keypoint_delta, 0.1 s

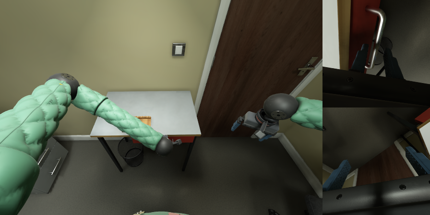R 394 524 336, 0 99 14, -91 -6 41, 110. L 10 760 405, 0 86 50, -1 50 -86, 31. Base. Head 0 46. Camera 1516, 0 72 69, 100 0 0

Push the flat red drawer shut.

R500500500 L493470484502505489500496506 B500500500
